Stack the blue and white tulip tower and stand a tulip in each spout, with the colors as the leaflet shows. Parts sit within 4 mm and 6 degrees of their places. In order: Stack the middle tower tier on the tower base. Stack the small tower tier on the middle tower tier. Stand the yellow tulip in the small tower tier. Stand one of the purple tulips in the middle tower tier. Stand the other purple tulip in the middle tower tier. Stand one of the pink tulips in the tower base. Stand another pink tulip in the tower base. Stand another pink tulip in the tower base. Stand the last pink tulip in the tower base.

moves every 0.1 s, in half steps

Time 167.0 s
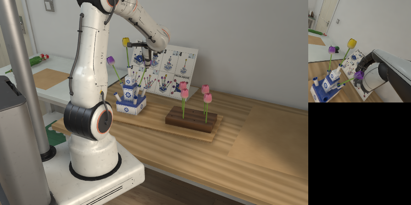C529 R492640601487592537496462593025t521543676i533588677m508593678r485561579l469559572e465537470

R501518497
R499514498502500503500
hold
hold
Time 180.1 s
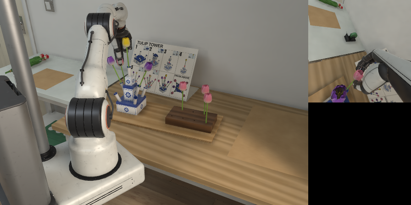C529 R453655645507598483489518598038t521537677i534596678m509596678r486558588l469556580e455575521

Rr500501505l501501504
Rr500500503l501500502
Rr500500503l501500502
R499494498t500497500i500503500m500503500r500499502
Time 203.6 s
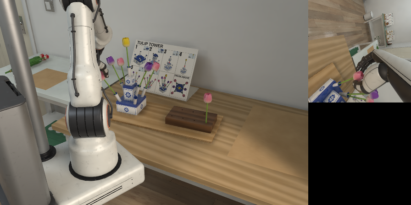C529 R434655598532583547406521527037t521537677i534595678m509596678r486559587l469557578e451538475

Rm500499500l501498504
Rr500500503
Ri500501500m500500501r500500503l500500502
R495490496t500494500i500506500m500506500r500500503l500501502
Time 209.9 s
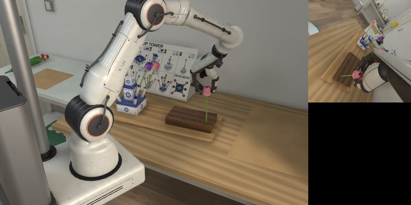C529 R560656558526595514415516550026t521543676i535593678m509588676r486558584l470557575e497552479

R471436502501506502500r499501496l500501497
R448440506503510505500t501510498i498491498
R424450508508516507500t502511497i498490497r500502498l500501498
R409458510512522509500t502510498r500502498l500501499
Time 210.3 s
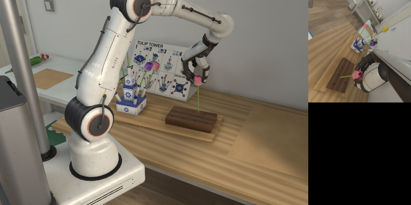C529 R547644560524596516420510559026t521543676i534593679m509588676r486559581l469559573e487545473

R399466508514526513500t502511497
R397472509514528513500t502512497r499502499
R396476510517528514500
R394480511517526514500
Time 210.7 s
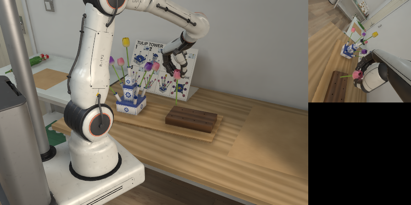C529 R525638563520595522434497575026t521543676i534593679m509588676r485561580l469559572e471537463

R394484511517526514500
R394488511517528514500
R397490512516528512500
R399494513516524512500
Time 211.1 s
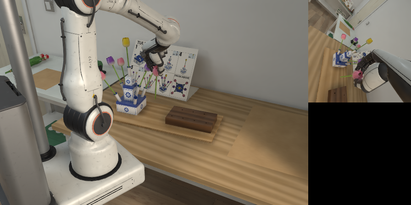C529 R505636567517594528450484585026t521543676i534593679m509588676r485561580l469559572e456533451

R406498512513518511500
R417502512509514509500
R436506513506508503500
R453512510504504503500
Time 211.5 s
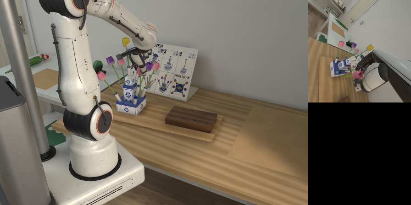C529 R487636570516593532461476589026t521543676i534593679m509588676r485561580l469559572e450533442

R474516510
R491518508
R497512504
hold
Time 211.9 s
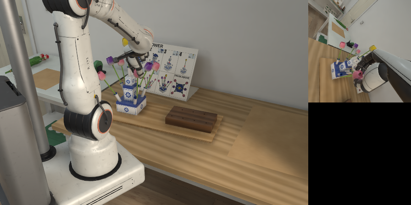C529 R483640572515593532462475589026t521543676i534593679m509588676r485561580l469559572e451533444

hold
hold
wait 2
R503500505505498504500
R508502514508496509500
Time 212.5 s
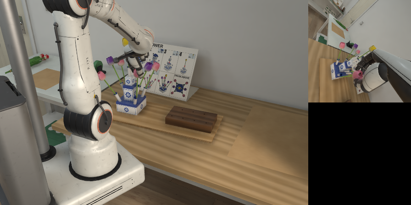C529 R482640573514593534461474588026t521543676i534593679m509588676r485561580l469559572e452533445

R510504513508498509500
R505508509506500506500
R500512504
R497516504
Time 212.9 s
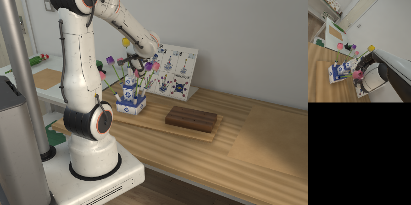C529 R483642576509592538462468587026t521543676i534593679m509588676r485561580l469559572e454533449

R496522505
R493528504503500501500t503511497m499497499
R494532501505500502500
R495532498508500502500
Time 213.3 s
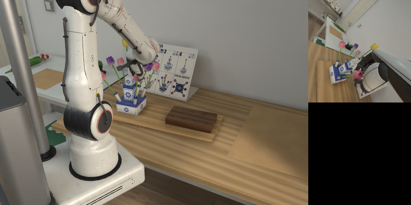C529 R482648577509592539462467586026t522543676i534593679m508587676r485561580l469559572e457534454

R495530496508500502500
R498524497507500501500
R499520498505500502500
R500514500
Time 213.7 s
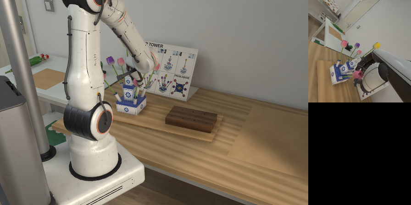C529 R481654577508590544462462585025t522543676i534593679m508587676r485561580l469559572e459534458

hold
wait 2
Rt501508498i499492498m500499499
Rt500503500i499497500m500499500
Rt500499500i500501500m500501500
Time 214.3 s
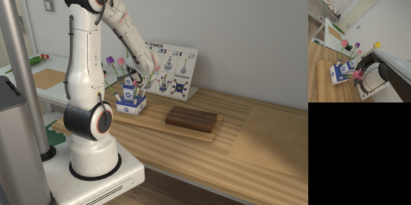C529 R481655577507590544462462584027t522542676i534593679m508587676r485561580l469559572e460534459

Rt500499500i500501500m500501500
Rt500498500i500502500m500502500
Rt500498500i500502500m500503500
Rt500497500i500503500m500504500
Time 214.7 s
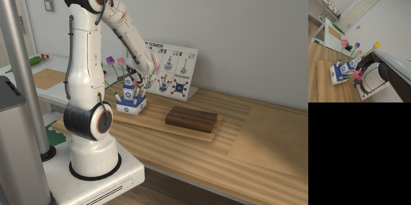C529 R481655577507590544462462584031t521540676i534596679m508590676r485561580l469559572e460534459

Rm500504501r500499502l500499502
Ri500500499m500504501r501496505l501498505
Rt500499500m501503501r500497509l502496506
Rm501503500r500499506l501498507
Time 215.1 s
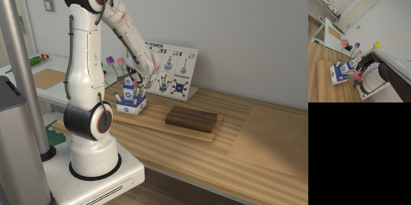C529 R481655577507590544462462584036t521538676i534596678m509594677r486557587l470556578e460534459

Rm500502501r500500504
Ri499500500r500500503l500500505
Rr500500503l501500503
Rr500500503
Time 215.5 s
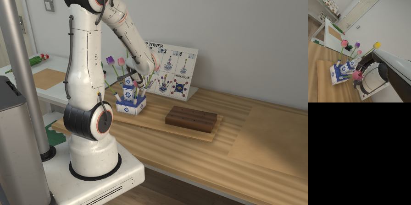C529 R481655577507590544462462584037t521538676i533596678m508596678r486558591l470556583e460534459

R500496496t500496500i500503500m500503500r500500503l501500501
R503482489t500494500i500505500m501505500
R507464480l500500501
R511442471
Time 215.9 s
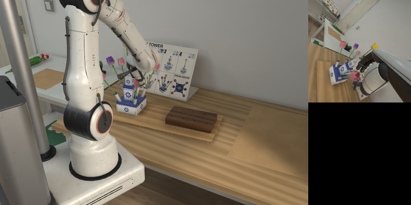C529 R482649575507589544462461584047t521532676i533601678m509601678r486557593l470556584e458534455

R515430466t500498500i500502500m500502500
R521418472t500494500i500506500m500506500
R525414484
R530416499
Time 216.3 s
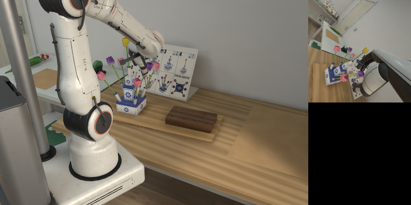C529 R487632570507589545463461584058t521527676i533606678m509606678r486557593l470556585e450533442

R530428508
R527438512
R520452507
R513464502
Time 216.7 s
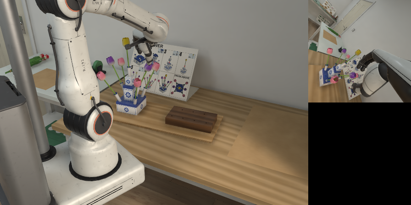C529 R492620572507590544463462584059t521526676i533607678m509607678r486557593l470556585e449533441

R509474500
R504486500
hold
hold
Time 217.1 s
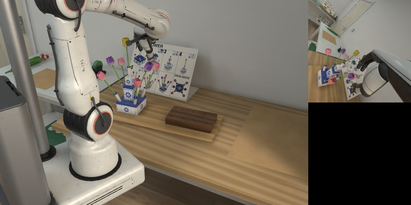C529 R493617572507590544463462584059t521526676i533607678m509607678r486557593l470556585e448533440

hold
hold
hold
hold
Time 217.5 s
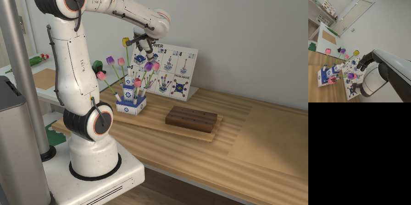C529 R493617572507590544463462584059t521526676i533607678m509607678r486557593l470556585e448533440

hold
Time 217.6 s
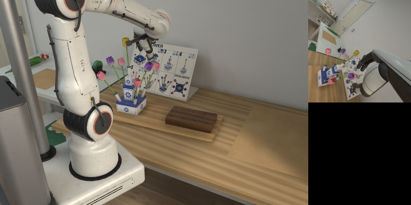C529 R493617572507590544463462584059t521526676i533607678m509607678r486557593l470556585e448533440

hold
hold
hold
R501498497
done
